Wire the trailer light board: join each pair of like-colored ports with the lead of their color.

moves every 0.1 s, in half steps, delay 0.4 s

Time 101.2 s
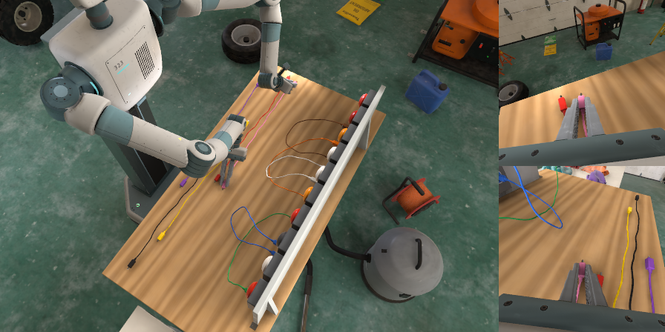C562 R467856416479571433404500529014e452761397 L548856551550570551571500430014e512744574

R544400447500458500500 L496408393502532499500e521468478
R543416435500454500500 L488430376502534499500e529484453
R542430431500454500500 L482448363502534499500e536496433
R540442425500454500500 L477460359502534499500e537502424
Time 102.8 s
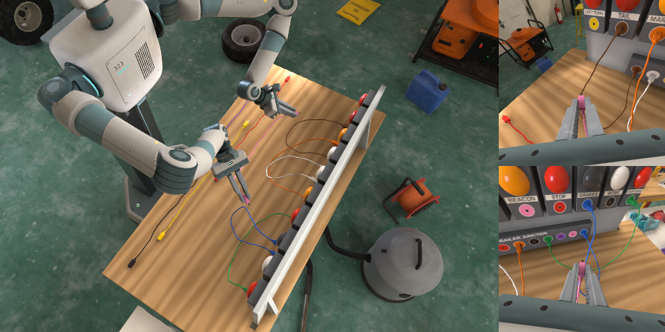C562 R493814381539571442417500444014e446711359 L542821481571570509513500401014e525735543

R577500418500466497500e422540437 L470468357500536500500
R587532423499478498500 L470468357499536498500
R586560434 L470468357497534500500
R566592455 L472468359498534501500
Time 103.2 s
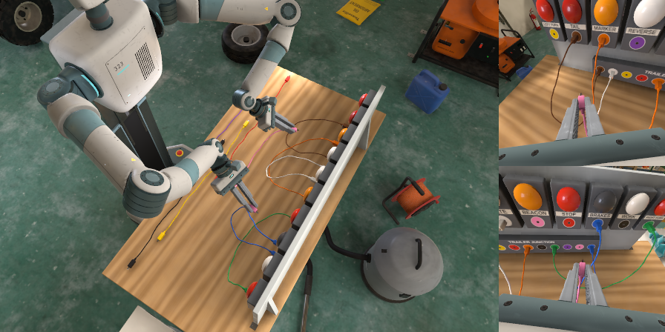C562 R500807370553572455435500424014e430707342 L538816457571570496494501400014e527732527

R547612473 L471468362498534501500
R526622484 L471470364500534500500
R517620492e521592529 L470470373500532500500
R509604495502500499500e517578527 L475474392499526498500
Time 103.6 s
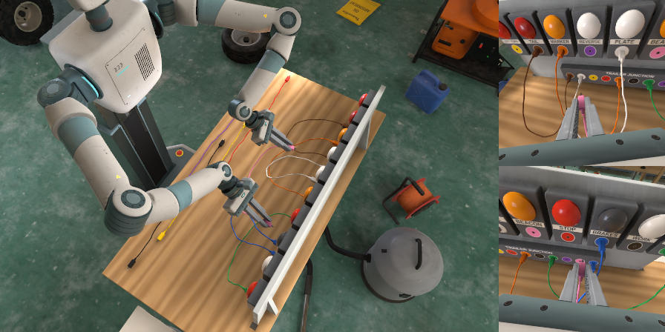C562 R513811357559572463447500415014e421714335 L534811433569570482474501403014e527729512

R509582498 L479478417497520500500
R504550499 L486488450497514500500
R501524502 L493492475
hold
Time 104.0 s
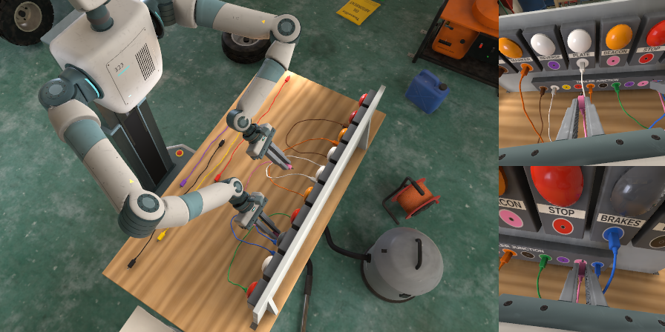C562 R520829352560571463448500415014e425728338 L530807411564571470457501410014e525725499

R498500504
hold
hold
hold
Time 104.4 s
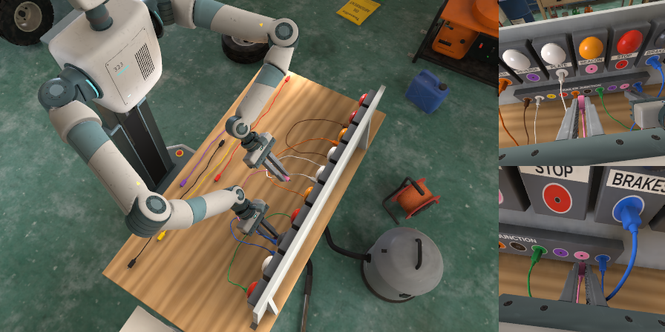C562 R521840351560571464448501415014e426736341 L528804399561570463448500414014e524723493

hold
R501496504 L499498506
hold
hold
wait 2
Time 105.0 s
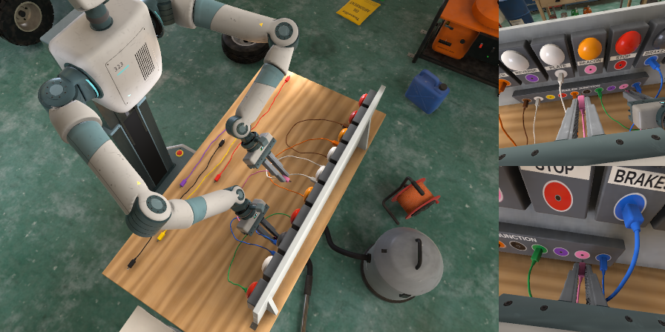C562 R521840352560572464448501415014e426736341 L528804399561570463448500415014e524723493

R503496498
R509494495
R515494493
R518496491
R526498484
